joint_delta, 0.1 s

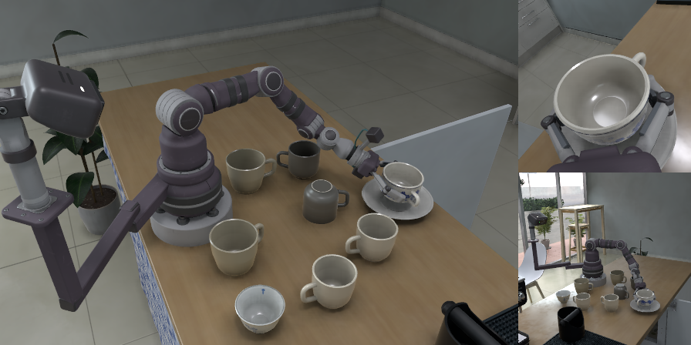R joints -59 82 -22 71 34 -7 -122, 406 193 53, 91 -3 -40, -4 -100 0, 80. Camera 395 -651 654, -29 76 -58, 94 35 -1

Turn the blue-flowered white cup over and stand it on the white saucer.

R513528495544490357512495
